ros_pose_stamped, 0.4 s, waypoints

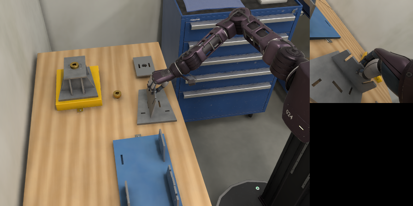R 452 -426 86, 35 -14 -93, 94 1 35, 0, tips 13 33 104, 17 46 105, 2 44 105, -10 41 102, -24 42 92. Base. Camera 820 514 1041, -26 -65 -71, -94 35 2
pose: {position: {x: 0.4521, y: -0.4263, z: 0.0856}, orientation: {x: 0.700, y: 0.688, z: 0.078, w: 0.176}}
gripper: {position: 0.0000}
thumb: {thumb_x: 0.0126, thumb_y: 0.0325, thumb_z: 0.1037}
index: {index_x: 0.0173, index_y: 0.0464, index_z: 0.1051}
middle: {middle_x: 0.0023, middle_y: 0.0439, middle_z: 0.1048}
ring: {ring_x: -0.0098, ring_y: 0.0411, ring_z: 0.1025}
little: {little_x: -0.0235, little_y: 0.0423, little_z: 0.0920}
base: {forward: 0.0000, left: 0.0000, turn_left: 0.000}

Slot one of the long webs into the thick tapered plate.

pose: {position: {x: 0.4595, y: -0.4294, z: 0.0873}, orientation: {x: 0.705, y: 0.691, z: 0.060, w: 0.146}}
thumb: {thumb_x: 0.0093, thumb_y: 0.0583, thumb_z: 0.0904}
index: {index_x: 0.0164, index_y: 0.0284, index_z: 0.0962}
middle: {middle_x: 0.0034, middle_y: 0.0377, middle_z: 0.1014}
ring: {ring_x: -0.0090, ring_y: 0.0353, ring_z: 0.0997}
little: {little_x: -0.0234, little_y: 0.0431, little_z: 0.0920}
base: {forward: 0.0001, left: -0.0001, turn_left: 0.000}
